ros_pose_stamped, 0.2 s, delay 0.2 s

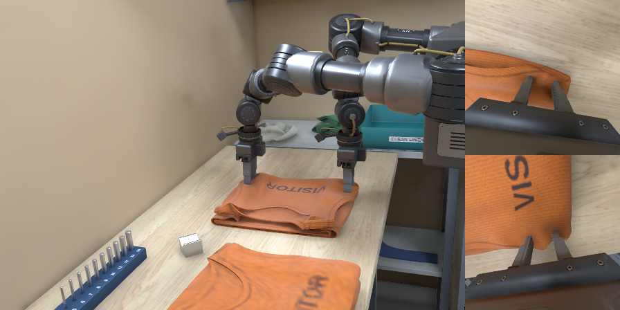R 361 -6 939, 1 0 -100, 20 -98 0, 38. L 651 48 939, 5 1 -100, 20 -98 0, 38. Base. Camera -75 1183 1470, 54 -78 -32, -84 -54 -8
right_pose: {position: {x: 0.3609, y: -0.0064, z: 0.9393}, orientation: {x: -0.995, y: -0.099, z: -0.006, w: 0.000}}
right_gripper: {position: 0.0381}
left_pose: {position: {x: 0.6510, y: 0.0475, z: 0.9393}, orientation: {x: -0.995, y: -0.100, z: -0.027, w: 0.002}}
left_gripper: {position: 0.0380}
base: {forward: 0.0000, left: 0.0000, turn_left: 0.000}

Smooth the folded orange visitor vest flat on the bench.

right_pose: {position: {x: 0.3614, y: -0.0079, z: 0.9609}, orientation: {x: -0.995, y: -0.100, z: -0.010, w: 0.003}}
right_gripper: {position: 0.0382}
left_pose: {position: {x: 0.6516, y: 0.0470, z: 0.9606}, orientation: {x: -0.994, y: -0.100, z: -0.033, w: 0.003}}
